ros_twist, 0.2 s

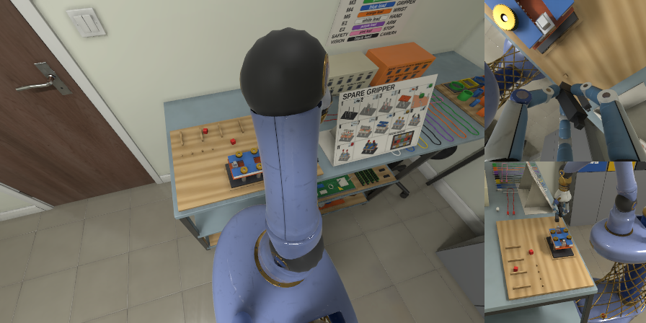R 351 -162 131, 1 -1 -100, 35 -94 1, 21, tips 0 -18 145, 17 9 146, -16 9 145. Base. Head -15 57. Camera 7 132 728, 52 -14 -84, -27 -96 0

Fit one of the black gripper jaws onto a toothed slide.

twist: {linear: {x: 0.021, y: 0.048, z: 0.068}, angular: {x: -0.05, y: -0.01, z: 1.39}}
gripper: {position: 0.006}
thumb: {thumb_x: 0.000, thumb_y: 0.000, thumb_z: 0.000}
index: {index_x: 0.000, index_y: 0.000, index_z: 0.000}
middle: {middle_x: 0.000, middle_y: 0.000, middle_z: 0.000}
cmd_vel: {linear: {x: 0.000, y: 0.000}, angular: {z: 0.00}}
head: {pan: 0.00, tilt: 0.00}
